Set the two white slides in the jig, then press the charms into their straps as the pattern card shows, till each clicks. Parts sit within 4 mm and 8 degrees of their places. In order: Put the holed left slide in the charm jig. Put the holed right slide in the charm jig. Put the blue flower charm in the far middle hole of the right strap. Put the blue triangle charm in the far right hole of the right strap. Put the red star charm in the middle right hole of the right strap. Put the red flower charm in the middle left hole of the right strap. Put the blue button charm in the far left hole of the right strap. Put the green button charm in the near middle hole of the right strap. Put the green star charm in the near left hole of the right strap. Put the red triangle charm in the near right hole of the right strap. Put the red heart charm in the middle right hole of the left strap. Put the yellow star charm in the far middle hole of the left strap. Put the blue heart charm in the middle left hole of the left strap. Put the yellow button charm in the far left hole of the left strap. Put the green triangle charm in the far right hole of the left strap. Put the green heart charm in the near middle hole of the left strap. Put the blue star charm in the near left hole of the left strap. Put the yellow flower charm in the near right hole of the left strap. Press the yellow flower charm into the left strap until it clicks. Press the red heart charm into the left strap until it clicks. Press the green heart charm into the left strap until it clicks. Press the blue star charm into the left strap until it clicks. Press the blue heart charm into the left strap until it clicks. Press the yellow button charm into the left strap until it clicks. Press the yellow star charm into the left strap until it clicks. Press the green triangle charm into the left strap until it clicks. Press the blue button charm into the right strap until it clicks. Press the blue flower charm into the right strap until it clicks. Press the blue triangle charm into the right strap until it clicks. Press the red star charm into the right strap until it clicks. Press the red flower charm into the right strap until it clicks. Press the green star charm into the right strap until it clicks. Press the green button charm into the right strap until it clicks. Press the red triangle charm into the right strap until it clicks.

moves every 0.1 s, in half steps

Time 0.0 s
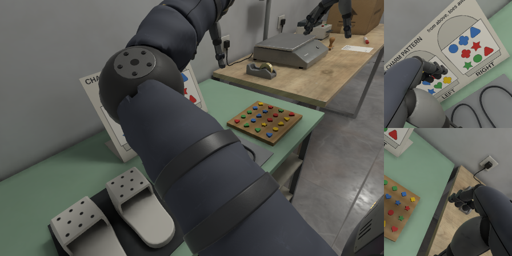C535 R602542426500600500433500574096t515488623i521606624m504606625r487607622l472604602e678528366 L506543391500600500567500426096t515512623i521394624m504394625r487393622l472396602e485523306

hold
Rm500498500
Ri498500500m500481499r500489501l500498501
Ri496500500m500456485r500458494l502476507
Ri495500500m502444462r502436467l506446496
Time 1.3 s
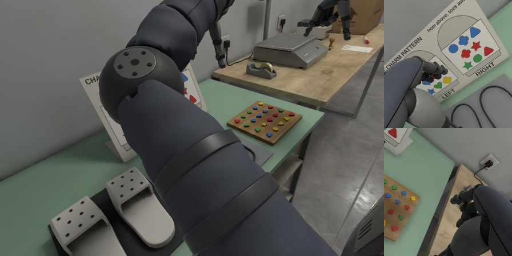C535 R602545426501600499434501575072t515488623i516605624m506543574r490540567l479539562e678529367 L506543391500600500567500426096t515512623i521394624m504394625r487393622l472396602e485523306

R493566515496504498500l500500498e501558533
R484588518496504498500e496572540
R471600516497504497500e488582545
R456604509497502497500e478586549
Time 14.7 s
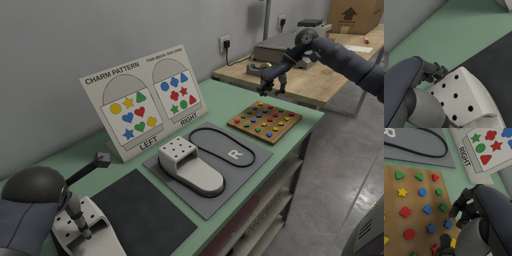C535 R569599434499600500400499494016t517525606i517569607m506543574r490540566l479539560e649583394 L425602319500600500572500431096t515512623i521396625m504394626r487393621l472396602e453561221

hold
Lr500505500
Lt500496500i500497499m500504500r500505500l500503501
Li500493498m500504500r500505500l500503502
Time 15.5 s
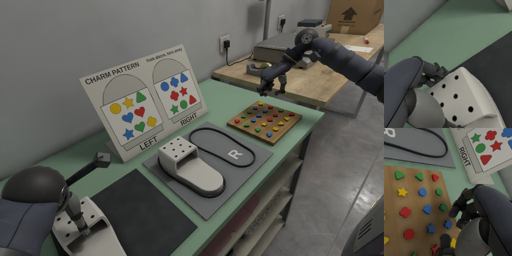C535 R569599434499600500400499494016t517525606i517569607m506543574r490540566l479539560e649583394 L425603319500600500572500431087t515503625i521397625m504404626r488405621l472401605e453561221

Lt500501500m500504500r500501500l500502501
Lm500504500l500502501
Lt500494501i500501501m500500499l500502501
Lt500482501i500507502m500503500
Lt501472500i499512503m500505500
L500494500t501473499i499512503m500509500r500503501
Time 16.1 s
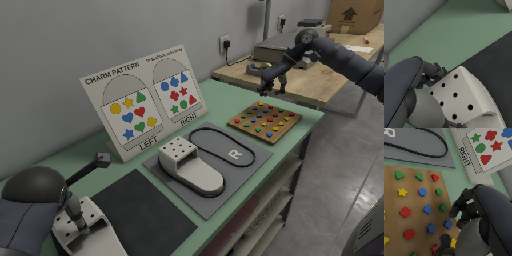C535 R569599434499600500400499494016t517525606i517569607m506543574r490540566l479539560e649583394 L425603319500600500572500431080t516498625i521401626m504404625r487404621l472404607e453561221

L500484500m501511499r500507501
L507472507t500476499i500510502m501512499
L519460520t499476499
L537452536501500501500t498476499
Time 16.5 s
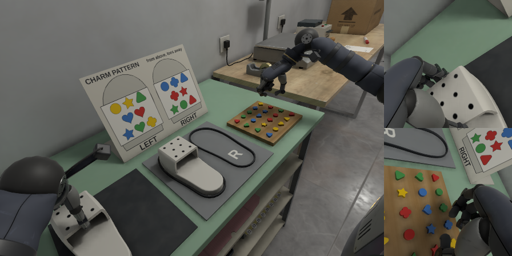C535 R569599434499600500400499494016t517525606i517569607m506543574r490540566l479539560e649583394 L427597320500600501572500431079t517498625i521402627m504405625r487405622l472404607e452560223

L557450554e486482552
L569454567501502504500e484476565
L575458572501502504500
L576464574503502503500
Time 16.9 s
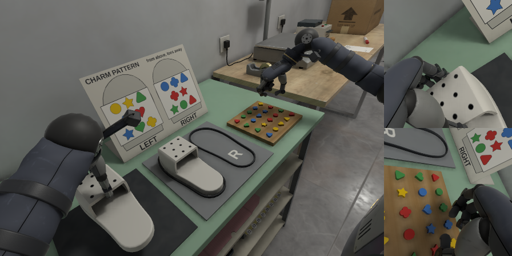C535 R569599434499600500400499494016t517525606i517569607m506543574r490540566l479539560e649583394 L441588333497600502571503430079t516498625i521403627m504405625r487405622l472404607e449556236

L576466574
L576470574504502502500
L576472574t497475499i500508502r501505500e505474592
L578474575503502503500
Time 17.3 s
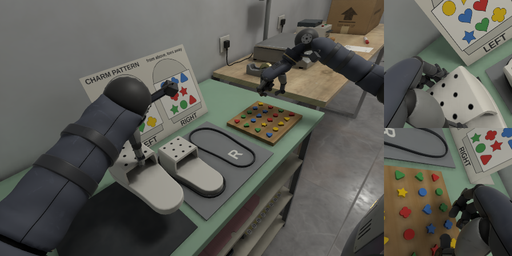C535 R569599434499600500400499494016t517525606i517569607m506543574r490540566l479539560e649583394 L455582347496600504571506429079t516498625i521403627m504405625r487405622l472404607e449552255

L579476577
L579480577503500503500
L578484575503500503500
L578488575503502503500e538480594
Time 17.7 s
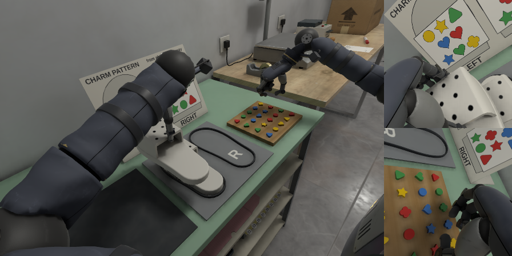C535 R569599435499600500400499494016t517525606i517569607m506543574r490540566l479539560e649583394 L474577366494600506570508429080t514499625i521403627m504405625r488405621l472404607e454548276

L579492577503502503500e542478587
L579496577504502502500
L579502577504502502500
L578512575504502504500
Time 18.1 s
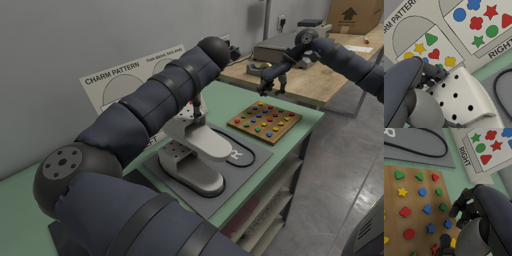C535 R569599434499600500400499494016t517525606i517569607m506543574r490540566l479539560e649583394 L492576382492599508569511428080t514499625i521403627m504405625r488405621l472404607e465545296

L578524572
L569538564503500503500e558514566
L554554551504500502500e544518546
L533556532504502502500t500475499i500507501m500510500r500506501
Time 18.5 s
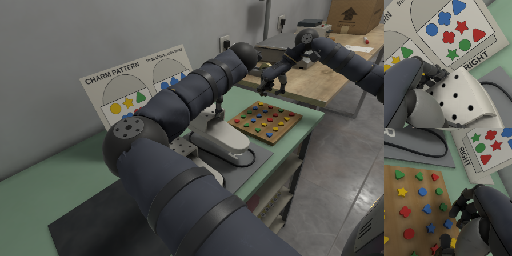C535 R569599435499600500400499494016t517525606i517569607m506543574r490540566l479539560e649583394 L506585396490599510568514429080t514499625i521403627m504405625r488405621l472404607e478548310

L514548514
L504530504
L503512500501500501500
hold
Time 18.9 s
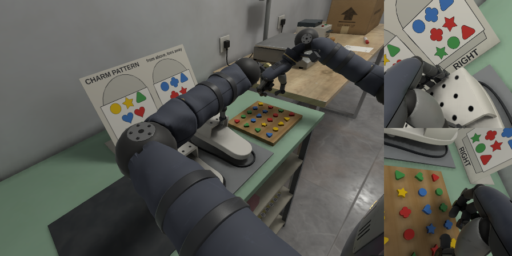C535 R569599434499600500400499494016t517525606i517569607m506543574r490540566l479539560e649584395 L509592398489599511568516428080t514500625i521404627m504406626r487406622l472404607e479552312

hold
L499498499
hold
hold
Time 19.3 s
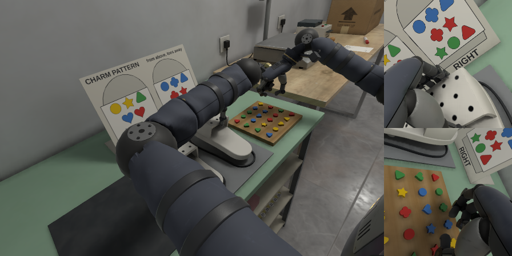C535 R569599434499600500400499494016t517525606i517569607m506543574r490540566l479539560e649584395 L508592398489599511568516428080t514500625i521404627m504406626r487406622l472404607e479552312

L499498499t501473499r501504500
hold
L499498499
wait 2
L502510496504502499500
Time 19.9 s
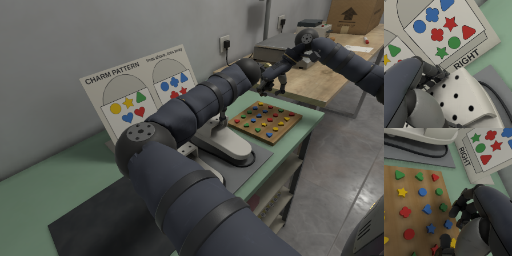C535 R569599435499600500400499494016t517525606i517569607m506543574r490540566l479539560e649584395 L508592398489599512568516428080t515500625i521404627m504406626r488406622l472404607e479551311

L503522494507504499500
L504524493
L504516493500500497500
L506512494494500494500
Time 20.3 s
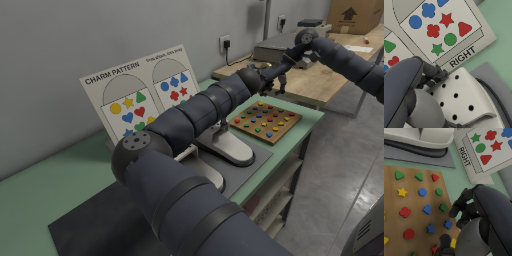C535 R569599434499600500400499494016t517525606i517569607m506543574r490540566l479539560e649584395 L509596397491599514567516428080t515499625i521403627m504406626r488406622l472404607e477555310

L504512496493500493500
L500514500493500493500
L497516503492500491500
L497516503490502493500
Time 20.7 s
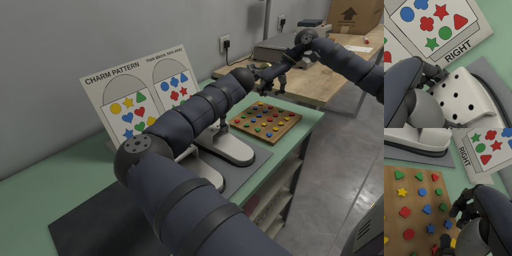C535 R569599435499600500400499494016t517525606i517569607m506543574r490540566l479539560e649584395 L509599397497600508568508427080t516499625i521403627m504405626r488406622l472404607e477556310

L497514503492502494500
L497514503494500494500
L497512503496500496500
L499510501
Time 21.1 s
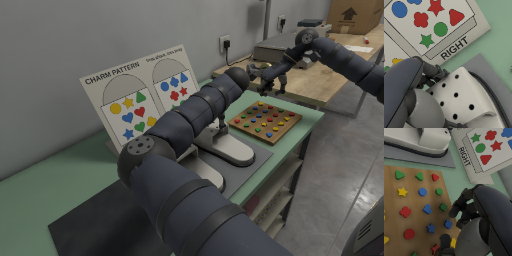C535 R569599434499600500400499494016t517525606i517569607m506543574r490540566l479539560e649584395 L508601398500600505568504426080t516499625i521403627m504406626r488406622l472404607e478558311

hold
hold
Lt498475499i499507501m501510500r500505500
L497508497499500499500
L499504499499502499500
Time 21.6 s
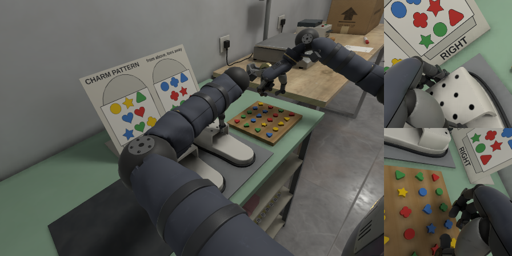C535 R569599434499600500400499494016t517525606i517569607m506543574r490540566l479539560e649584395 L508601398500600505568504426080t516499625i521403627m504406626r488406621l472404607e478558311

L500502500500504497500r500503501
hold
L499504499502502496500
L497506497503502494500t497474499r500505500
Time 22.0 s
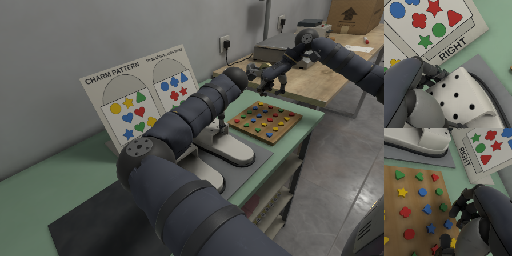C535 R569599434499600500400499494016t517525606i517569607m506543574r490540566l479539560e649584395 L508601399501600505567503425080t516499625i521403627m504406626r488406622l472404607e477558311

L497508494503500494500
L497508494502500496500
hold
Lt495474499r500503500
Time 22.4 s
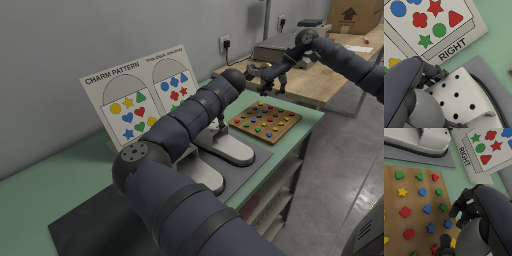C535 R569599434499600500400499494016t517525606i517569607m506543574r490540566l479539560e649584395 L508601398504600508567503425080t516499625i521403627m504406626r488406621l472404607e476559309

hold
hold
L499500496501502501500e494490494
L500492494503502503500e494486494
L502490493503500503500e496494496
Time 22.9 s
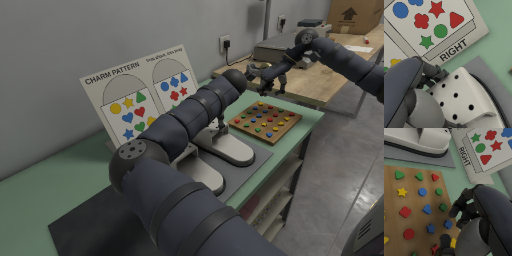C535 R569599435499600500400499494016t517525606i517569607m506543574r490540566l479539560e649583395 L508601398503600509566505425080t515499625i521403627m504406626r487406621l472404607e475558309

L502488496503500503500
hold
hold
hold
L500502500497500500500
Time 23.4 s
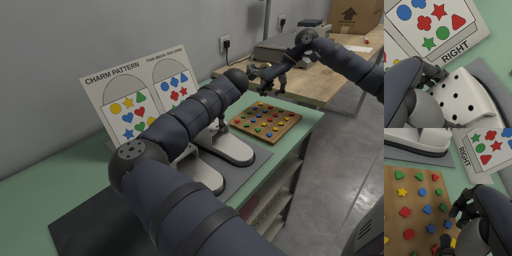C535 R569599435499600500400499494016t517525606i517569607m506543574r490540566l479539560e649583395 L508599398502599511567507426080t515499625i521403627m504406626r487406621l472404607e475558309

L499508501493500498500
L500510503493500498500
L501508501493500498500
L500508500494500500500
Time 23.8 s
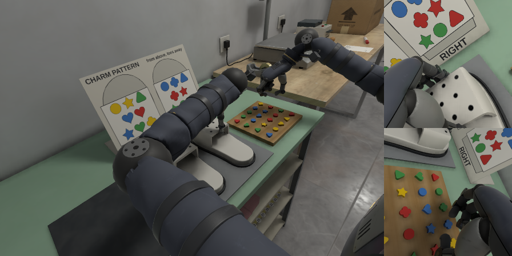C535 R569599435499600500400499494016t517525606i517569607m506543574r490540566l479539560e649583395 L508601398502600506567503426080t514499625i521403627m504406626r487406621l472404607e477558310

L500506500496502501500
L501504499497502500500
hold
hold
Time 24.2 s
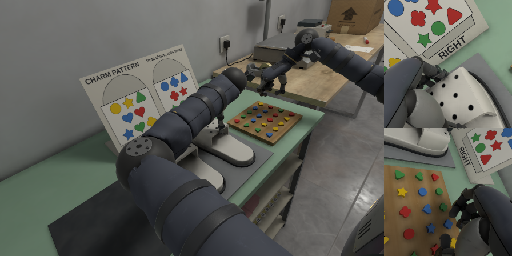C535 R569599435499600500400499494016t517525606i517569607m506543574r490540566l479539560e649583394 L508602399502600504567502426080t515499625i521403627m504406626r487406621l472404607e477558311

hold
R491504505 Lt498487501i500503501m501505500r500502500
R481512515500502500500 Lt500501500i500499500m500501500r500501500
R470526523501506501500 L501500499t500502500i500498500m500499500r500499500l500499499
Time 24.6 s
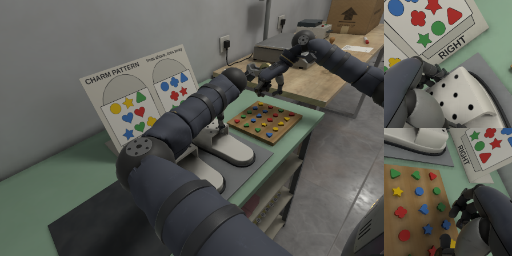C535 R566601437499600500400499496016t517525606i517569607m506543574r490540566l479539560e646584395 L508602398502600504567502426082t515500625i521402627m504404626r487405621l472404607e477558311

R463536528501508501500 L501496499t500503500m500498500r500497500l500497499
R464542526501508501500 L501482499t499503500m500496500r500496500l500496498
R467540523500508503500 L499468496t500510499i500498499m500490500r500489500l500492496
R476534518500506503500 L486464480i500495498
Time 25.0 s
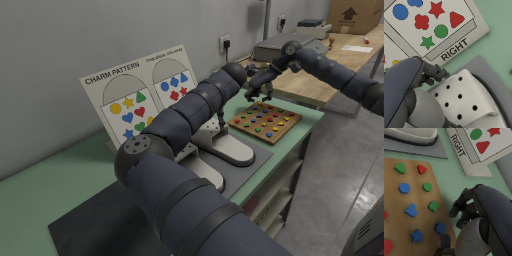C535 R559610442498600499400498501016t517525606i517569607m506543574r490540566l479539560e640589396 L508597398502600504567502425092t515507624i521403627m504397626r487397621l472398604e477557311

R486524511501504501500 L474464461t500507498i500493498
R493512504 L457468441t500503499i500492498e453482451
L446472424499498501500e445482437
L441474415e442486425
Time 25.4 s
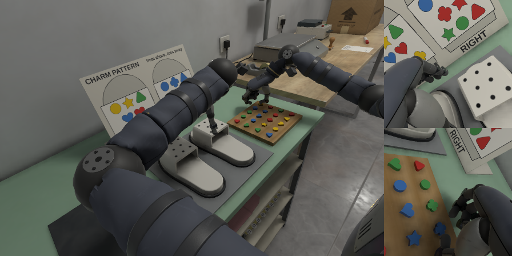C535 R557612444497600500400497503016t517525606i517569607m506543574r490540566l479539560e638590396 L498591384502600504567502426096t515512623i521397625m504394626r487393621l472396602e468553301

L441478415e445494420
L440482417497500500500e451494417
L440482417
L440482414
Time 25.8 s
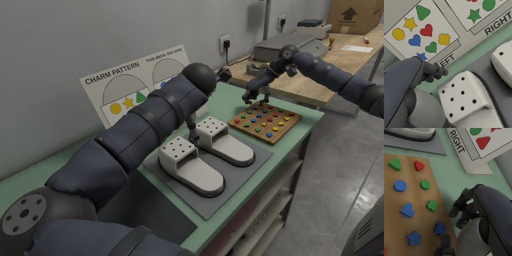C535 R557612444497600500400497503016t517525606i517569607m506543574r490540566l479539560e638590396 L485587366501600504567502426096t515512623i521397625m504394626r487393621l472396602e456552282

L440484414497500500500
L440486414
L441486415e481496402
L441486415499498501500e487496399
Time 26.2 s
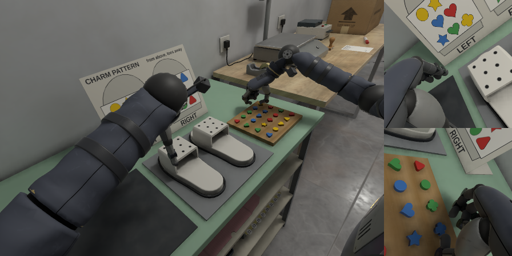C535 R557612444497600500400497503016t517525606i517569607m506543574r490540566l479539560e638590396 L471584348501600503568501426096t515512623i521397625m504394626r487393621l472396602e450552261

L438486415e494498398
L440488414497500500500
L440488414
L440488414
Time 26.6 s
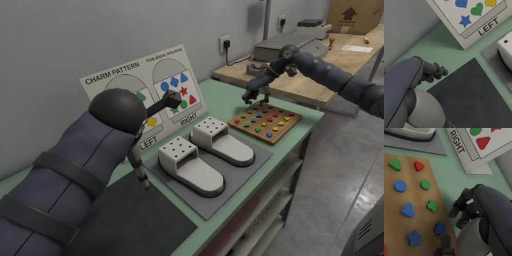C535 R557612444497600500400497503016t517525606i517569607m506543574r490540566l479539560e638590396 L458581330501600502568501426096t515512623i521397625m504394626r487393621l472396602e449553239

L438488415499498501500
L440490414
L441488415
L445490422497500500500
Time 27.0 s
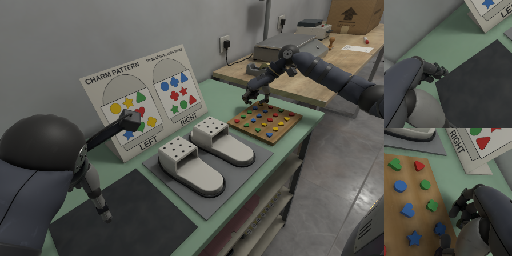C535 R557612444497600500400497503016t517525606i517569607m506543574r490540566l479539560e638590396 L445578312500600501568501427096t515512623i521397625m504394626r487393621l472396602e454555218

L453492434
L464494451
L474496467
L488498484
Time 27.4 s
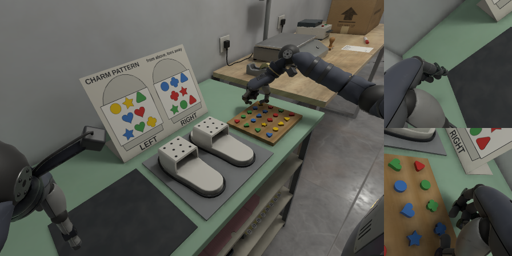C535 R557612444497600500400497503016t517525606i517569607m506543574r490540566l479539560e638590396 L437577302500600500568500427096t515512623i521397625m504394626r487393621l472396602e458556208

hold
L500500500
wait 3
L501500501
hold
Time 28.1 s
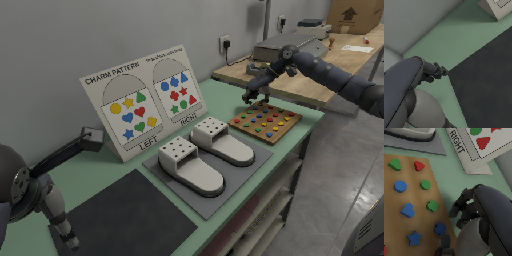C535 R557612444497600500400497503016t517525606i517569607m506543574r490540566l479539560e638590396 L437577302500600500568500427096t515512623i521397625m504394626r487393621l472396602e459556208

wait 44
R500502500
R500510500
R500520500
R500522500
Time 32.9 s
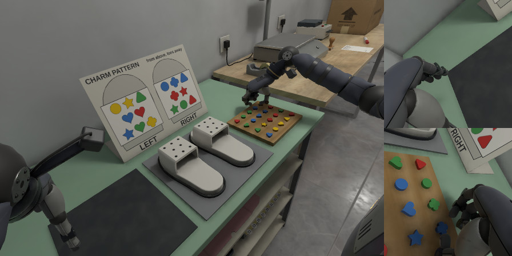C535 R557614444497600500400497503016t517525606i517569607m506543574r490540566l479539560e638591396 L437577302500600500568500427096t515512623i521397625m504394626r487393621l472396602e458556208

R500520500
R500516500
R500512500
R500508500
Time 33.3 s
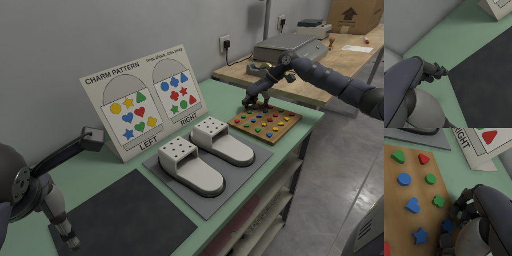C535 R557618444497600500400497503016t517525606i517569607m506543574r490540566l479539560e639592395 L437577302500600500568500427096t515512623i521397625m504394626r487393621l472396602e458556208

R500506500
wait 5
Rt500499501
Rt500503501i500497501
R501500501t500504501i500495501
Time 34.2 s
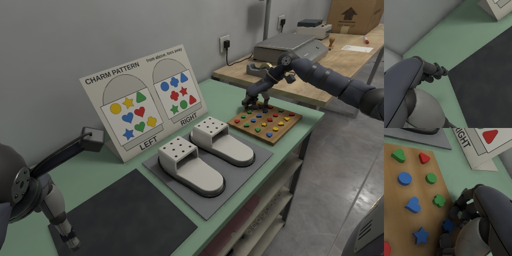C535 R557618444497600500400497503014t517526606i517567608m506543574r490540566l479539560e639592395 L437577302500600500568500427096t515512623i521397625m504394626r487393621l472396602e458556208

R501498501
Rt501504500i501495500
R500502500i501494500
hold
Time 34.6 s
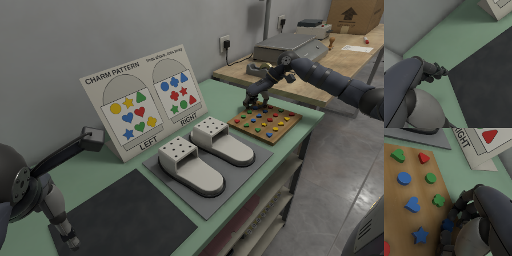C535 R557618444497600500400497503007t518530607i518562608m506543574r490540566l479539560e639592395 L437577302500600500568500427096t515512623i521397625m504394626r487393621l472396602e458556208

Rt500499500i500499500
Rt500500498i500498498m500500499r500500499l500500499
Rt500502498i500497498m500500497r500500497l501500497
Rt500504498i500496498
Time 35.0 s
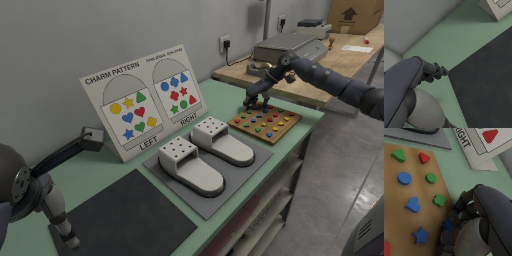C535 R557618444497600500400497503007t518530606i518561607m506543572r490540564l479539558e639592395 L437577302500600500568500427096t515512623i521397625m504394626r487393621l472396602e458556208

Rm500500497r500500497
R500496500m500500497r500500497l501500497
R500492500t500502500m500500497
R500486500t500501499m500500497r500500497
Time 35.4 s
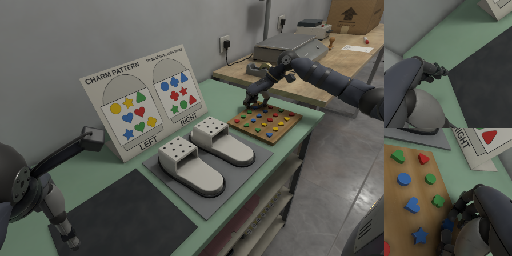C535 R557617444497600500400497503006t518531606i518561608m506543569r490540561l479539555e639592395 L437577302500600500568500427096t515512623i521397625m504394626r487393621l472396602e458556208

R499480499m500500497l500501498
R490474493 L501500499
R478468483m500501498r500501498
R458464468
